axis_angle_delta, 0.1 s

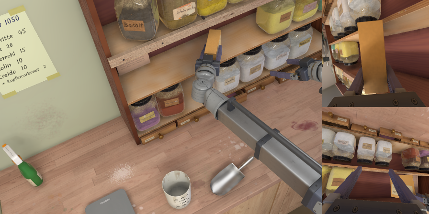R 695 -190 295, 87 0 -50, 0 100 0, 80. L 879 -17 383, 62 -77 -13, 78 63 0, 42. Camera 201 598 1184, 56 -30 -77, -59 -79 -13

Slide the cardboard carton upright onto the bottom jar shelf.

right position: 0.0 0.0 0.0
left position: -1.6 1.2 0.1; rotation: 0.00 0.00 1.00 9.5; gripper: 3.9
